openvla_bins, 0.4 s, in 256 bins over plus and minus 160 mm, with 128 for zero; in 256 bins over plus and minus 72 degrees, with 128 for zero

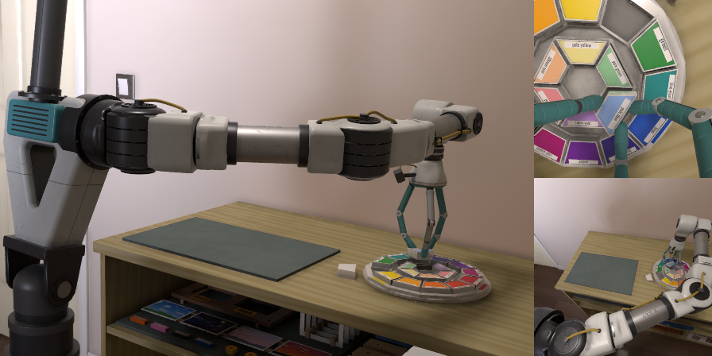R 344 157 1534, -4 98 20, 1 -19 98, 28, tips 0 -32 199, 13 6 199, -13 5 199. Base. Camera 494, 4 -98 -19

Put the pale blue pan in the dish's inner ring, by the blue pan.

129 129 128 128 129 128 19 128 128 128 128 128 128 128 128 128 128 128 128
